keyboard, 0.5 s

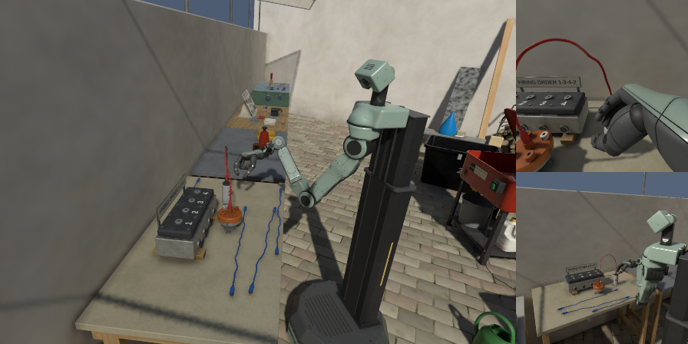R -58 670 1485, -32 77 -55, -93 -16 33, 26, tips 20 33 149, 31 79 150, 8 79 150, -13 49 79. Base. Camera 870, 2 40 91, 100 -4 0

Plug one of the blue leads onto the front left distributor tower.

> d2 f49 s14 i17 q6 l8
